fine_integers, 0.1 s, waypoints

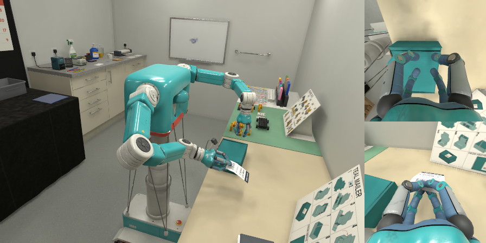R 442 -268 927, 93 22 -29, -5 -71 -70, 0, tips 0 -7 122, 7 0 123, 0 7 123, -7 0 123. L 475 96 917, 0 1 -100, 78 63 0, 36, tips 0 25 123, 25 0 123, 0 -25 123, -25 0 123. Base. Camera 467 -1151 1511, -25 88 -41, 95 30 5
44181,-26776,92695,-20382,6223,-13615,49,0,-712,12243,689,0,12282,0,677,12291,-688,0,12293,47473,9554,91665,-13517,-28265,-110,3609,0,2483,12285,2454,0,12308,0,-2466,12316,-2477,0,12321,0,0,0

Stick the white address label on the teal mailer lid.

43706,-23449,92729,-20153,5710,-13771,0,0,-34,11865,-438,0,11646,0,-495,11621,345,0,11715,47437,9509,91685,-13462,-28167,-81,3688,0,2572,12288,2518,0,12332,0,-2517,12282,-2529,0,12299,2,0,-1
